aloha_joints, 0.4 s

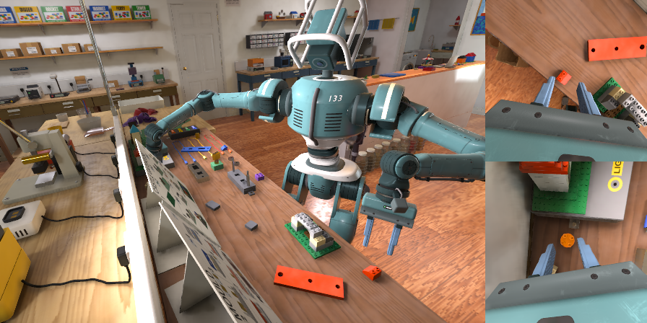R joints 82 82 -96 77 -112 78 100, 387 -663 59, -6 -39 -92, -98 18 -1, 43. L joints 54 68 -57 125 -116 85 53, 426 285 97, 32 0 -95, 1 -100 0, 43. Torso joints 437. Base. Camera 983 290 583, -72 -53 -45, -57 82 -6
[0.946, 1.191, -0.999, 2.184, -2.020, 1.478, 0.922, 0.39, 1.433, 1.433, -1.681, 1.339, -1.947, 1.368, 1.749, 0.39, 0.437, 0.000, 0.000, 0.000]

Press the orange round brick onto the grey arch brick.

[0.946, 1.192, -0.999, 2.185, -2.020, 1.478, 0.922, 0.40, 1.379, 1.410, -1.699, 1.283, -1.926, 1.295, 1.739, 0.39, 0.437, 0.000, 0.000, 0.000]
